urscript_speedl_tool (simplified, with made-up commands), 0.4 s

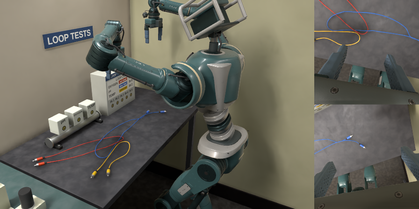R -16 302 1578, 0 100 -1, 60 1 80, 110. L -195 384 1169, -6 100 2, 45 1 89, 63. Base. Camera 1524, 1 42 91, 100 -2 0

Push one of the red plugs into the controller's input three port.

right: speedl(in_tool([0.002, 0.003, 0.001, 0.00, 0.00, 0.00]), a=5)
right: rq_move(0)
left: speedl(in_tool([0.103, -0.170, 0.135, 0.06, 0.19, -0.55]), a=5)
left: rq_move(185)
set_base([0.000, 0.000, 0.000])
